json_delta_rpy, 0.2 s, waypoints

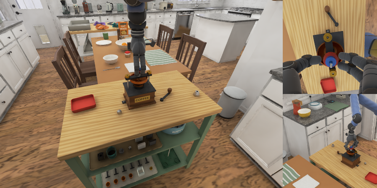R 764 -18 192, -1 0 -100, -100 -9 1, 45, tips 0 -35 158, 15 33 160, -15 33 160. Base. Head -3 38. Camera 142 -7 526, 79 -3 -62, -4 -100 0

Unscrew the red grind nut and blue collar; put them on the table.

{"arm": {"position": {"x": 0.2, "y": 0.0, "z": -0.3}, "rotation": {"roll": 0.1, "pitch": -0.4, "yaw": -24.5}, "thumb": {"thumb_x": 0.0, "thumb_y": -0.7, "thumb_z": 0.0}, "index": {"index_x": 0.0, "index_y": -0.3, "index_z": -0.1}, "middle": {"middle_x": 0.0, "middle_y": 0.1, "middle_z": -0.1}}, "head": {"pan": 0.1, "tilt": 0.0}}
